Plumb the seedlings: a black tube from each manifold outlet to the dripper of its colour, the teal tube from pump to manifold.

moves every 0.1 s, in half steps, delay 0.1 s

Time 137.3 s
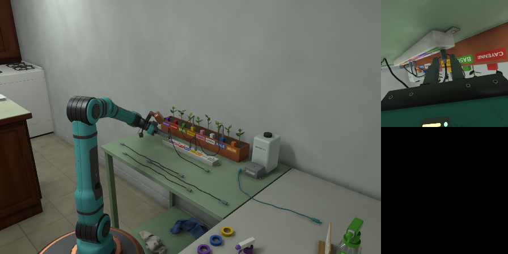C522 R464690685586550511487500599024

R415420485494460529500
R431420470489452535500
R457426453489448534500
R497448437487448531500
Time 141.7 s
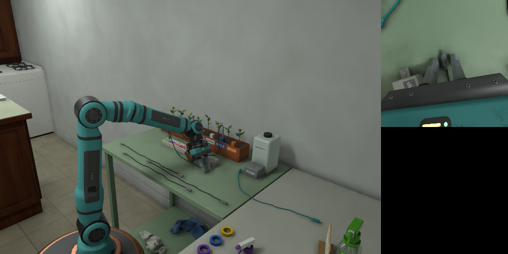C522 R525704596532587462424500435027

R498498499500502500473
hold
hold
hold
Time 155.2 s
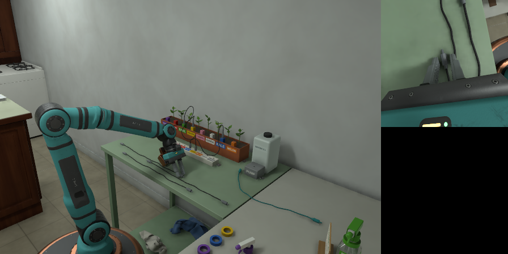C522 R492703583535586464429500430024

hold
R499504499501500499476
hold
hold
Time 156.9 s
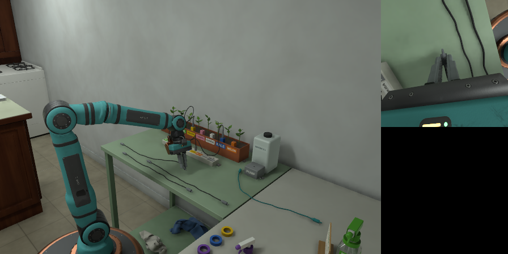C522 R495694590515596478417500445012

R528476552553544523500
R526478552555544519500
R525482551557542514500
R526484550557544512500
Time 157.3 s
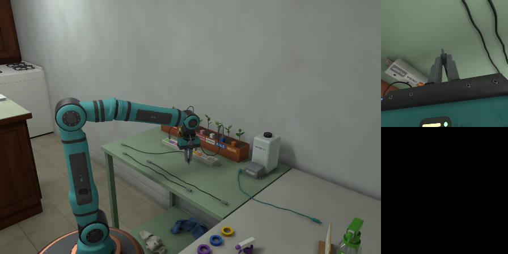C522 R501690600497600509405500470012

R525486551558544506500
R525488553558544504500
R527490555559544498500
R528490557558544496500
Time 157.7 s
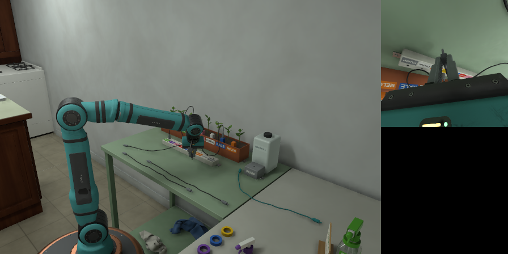C522 R506688610499590544400500497012

R528492559558544492500
R529494561555542488500
R529500560550538485500
R526508555542534486500
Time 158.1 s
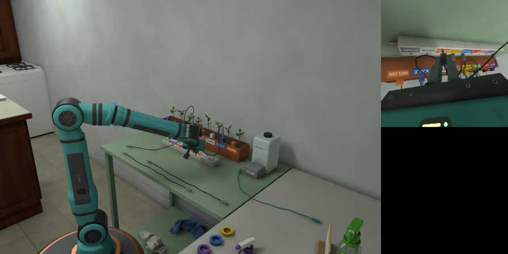C522 R512686620517569571403499524012

R520514546528524489500
R513514536516516492500
R507510523
R500504511
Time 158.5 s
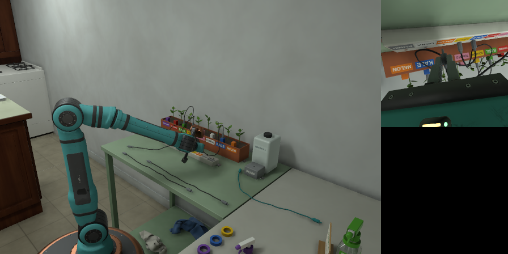C522 R516688629534551579408499540012

hold
hold
hold
hold
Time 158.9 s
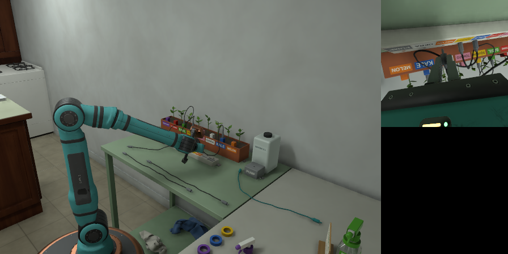C522 R517689631535550579409500541012

R502506510502500499500
R508512523
R509514531502500499500
R509508531
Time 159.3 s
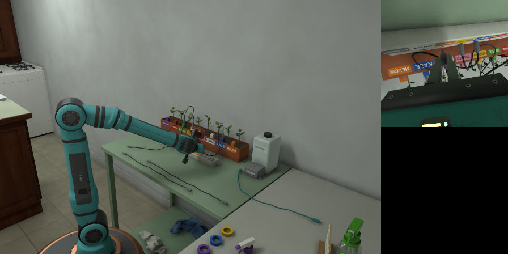C522 R518690633535550579409500541012

R505502522
R503502512
R500502504
R498506501
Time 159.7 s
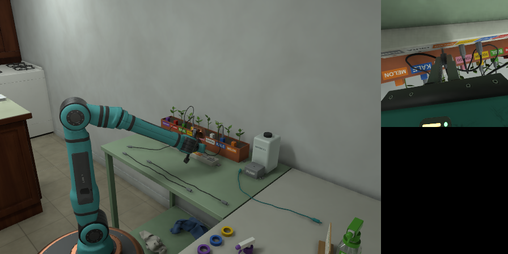C522 R519692637535550579409500541012

R497510499
R499516498
R498520501
R499526503496500502500
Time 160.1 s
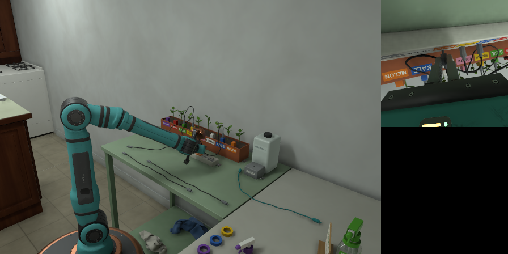C522 R519693637536548580409500541012

R499530503495500502500
R500536504493500503500
hold
R500532504492500506500
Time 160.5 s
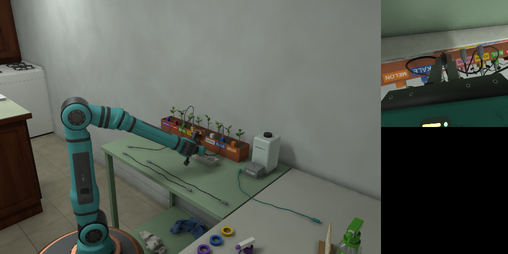C522 R519695637537548580409501541012

hold
hold
hold
hold
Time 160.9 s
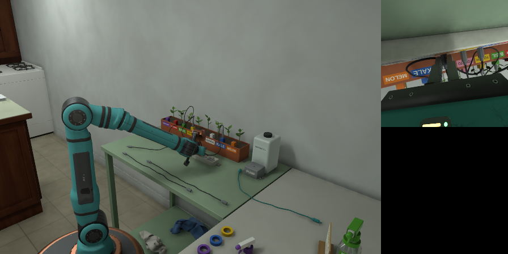C522 R519695637536548580409500541012

R498510501496498502500
R498498501498498501500
R497496499
R497496499498500501500
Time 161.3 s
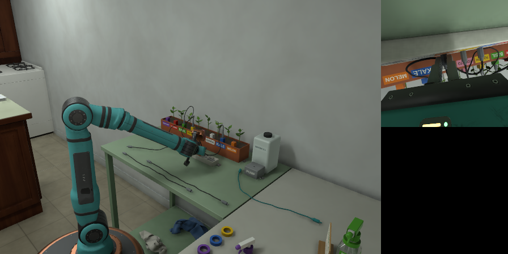C522 R519695637536549580409500541012

hold
hold
R497496499500500500512
R497496497
R492490488
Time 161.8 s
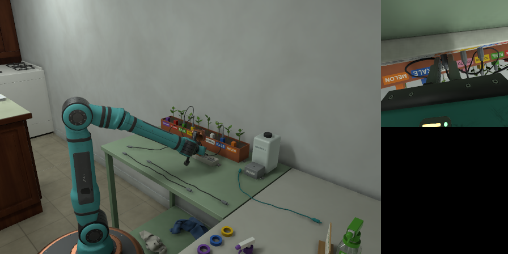C522 R519695637535549579409500541024

R486480473
R475464448495506502500
R466454423489512505500
R455448402479522512500
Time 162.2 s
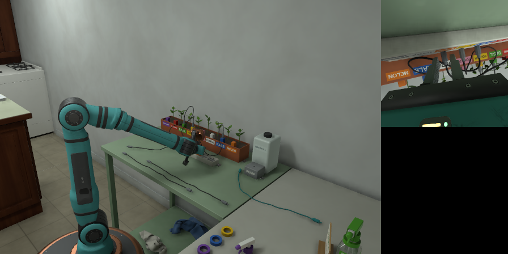C522 R517692633536550579409500541024

R447448390472528516500
R435450397467534519500
R423454413466536522500
R413464452468538524500
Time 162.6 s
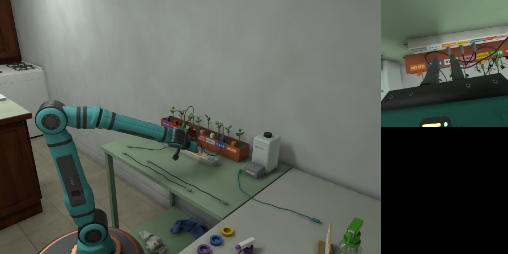C522 R508683615542564564416499555024

R407474492469536525500
R404486523471536527500
R404490541474536530500
R405492548475538532500
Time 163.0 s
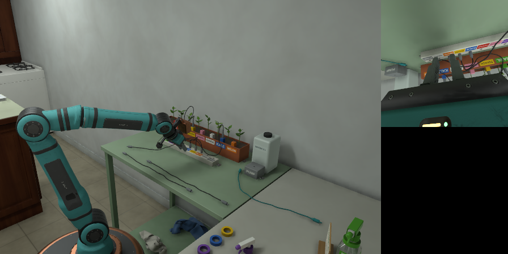C522 R492678610542581541431500572024

R403494556475540536500
R398496564476542539500
R397500571477544542500
R397502573480544544500
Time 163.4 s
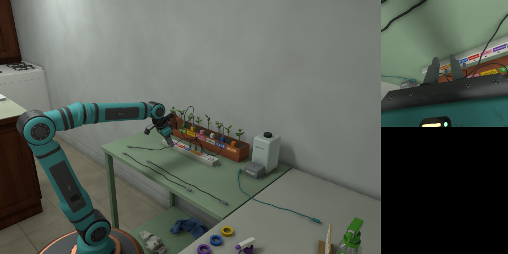C522 R474677620531593518451500587024

R400502577484544548500
R400502577488544549503
R398504580491542550500
R397504583495542550500
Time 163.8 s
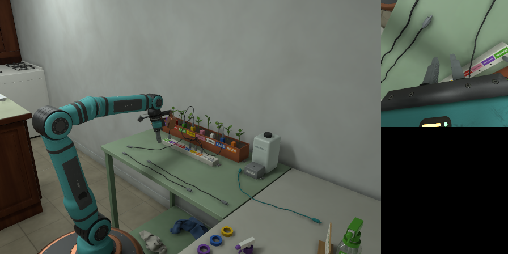C522 R457678634507600501478500597027

R397504587498542550500
R395504589501542550500
R396504592505540546500
R396504593506538544500
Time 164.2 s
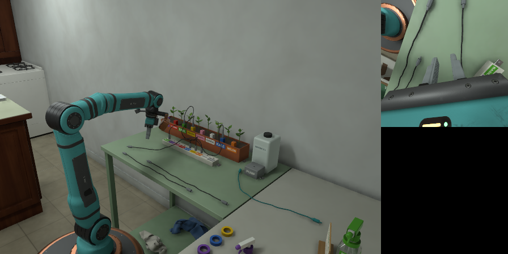C522 R438679649478598501504500600027

R403504587508532537500
R417504575507526531500
R437502557507520523500
R457500540506514517500
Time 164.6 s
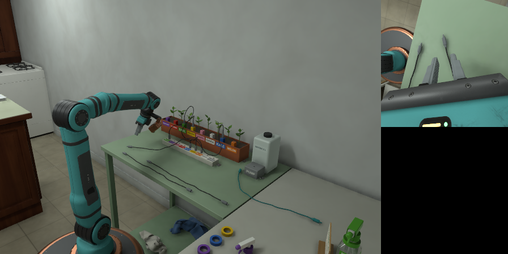C522 R421680665458590510525501597027

R476498524
R490498509
hold
hold
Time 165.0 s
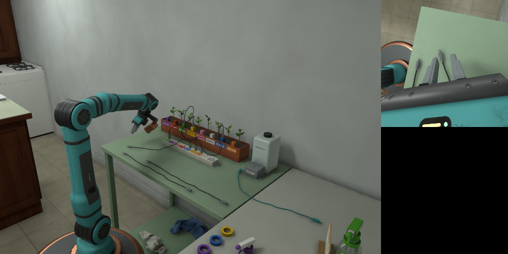C522 R415680670453587515531500595027

hold
R499502498
R492520494500496500500
R484544488500494500500
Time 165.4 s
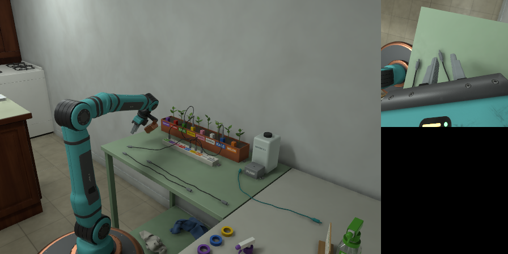C522 R415681670452587515531500595027

R476572483500488500500
R473590481500486500500
R479586483500486500500
R487570489
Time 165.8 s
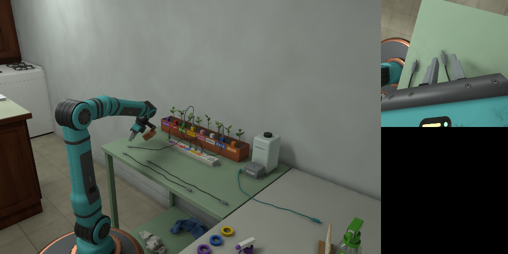C522 R411694668451587511523500597027

R494548493
R497532497
R499518496
hold
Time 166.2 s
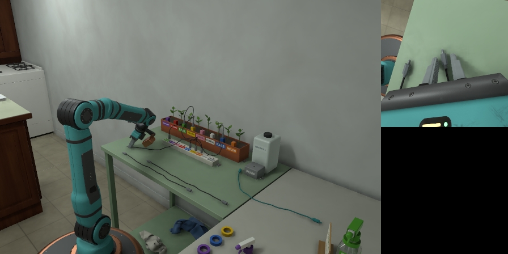C522 R410704667451587510521500598027

R500500498
hold
R500498498500500500473
hold
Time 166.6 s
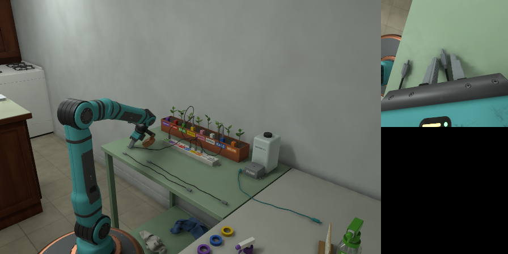C522 R410704667451587510521500598022

hold
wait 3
R507484496500498498500
R519470492499496496500
R546456484500494490500
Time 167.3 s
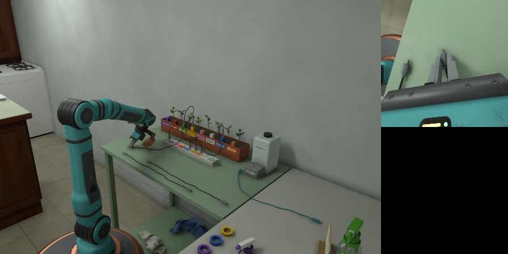C522 R410704667451587510521500598012

R572450475499490484500
R604448467497484474500
R625450461494478467500
R637454457496474460500
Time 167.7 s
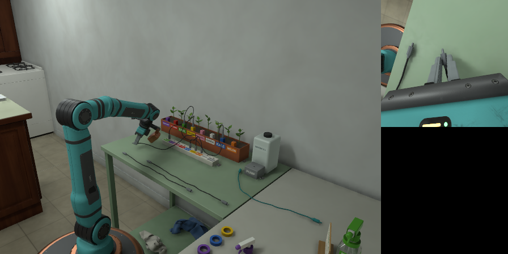C522 R422695663459591507515499599012

R640456455497474458500
R637458455499472456500
R637462455500472454500
R636464457502470450500
